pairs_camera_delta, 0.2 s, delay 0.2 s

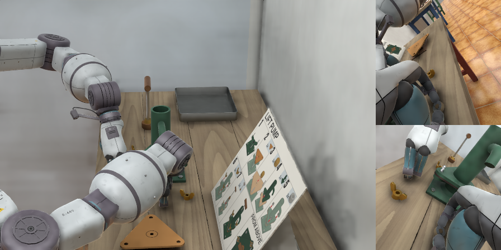R -69 210 1769, -1 88 47, -4 -47 88, 9, tips 24 36 133, 27 75 135, 9 55 80. L -212 160 1869, 10 90 42, -32 -37 87, 8, tips 24 -36 133, 27 -73 135, 9 -55 80. Base. Camera 944, 1 -90 -43

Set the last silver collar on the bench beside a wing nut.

R: position x=+1 y=-17 z=-12 rotation rx=+0.0 ry=+1.3 rz=+0.7 grip=+9 thumb thumb_x=+0 thumb_y=-6 thumb_z=+1 index index_x=-1 index_y=+8 index_z=+0 middle middle_x=+0 middle_y=+0 middle_z=+4 | L: position x=+5 y=-22 z=-11 rotation rx=-0.2 ry=-2.4 rz=-0.6 grip=+8 thumb thumb_x=+0 thumb_y=+5 thumb_z=+0 index index_x=-1 index_y=-9 index_z=+0 middle middle_x=+0 middle_y=+0 middle_z=+3 | base forward=+0 left=+0 turn_left=+0.0
